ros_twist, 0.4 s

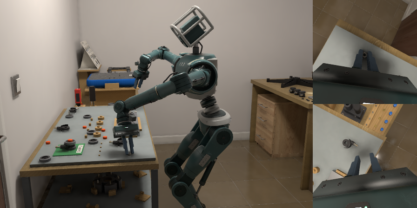R 365 -317 174, 26 -32 -91, -76 -64 0, 30. L 441 514 33, -13 49 -86, 97 26 0, 14. Base. Camera 448 1873 585, -9 -97 -24, -99 10 -2

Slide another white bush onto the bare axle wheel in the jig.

right_twist: {linear: {x: 0.000, y: 0.000, z: 0.000}, angular: {x: 0.00, y: 0.00, z: 0.00}}
right_gripper: {position: 0.030}
left_twist: {linear: {x: 0.008, y: -0.028, z: 0.048}, angular: {x: 0.00, y: 0.00, z: -0.07}}
left_gripper: {position: 0.000}
cmd_vel: {linear: {x: 0.000, y: 0.000}, angular: {z: 0.000}}
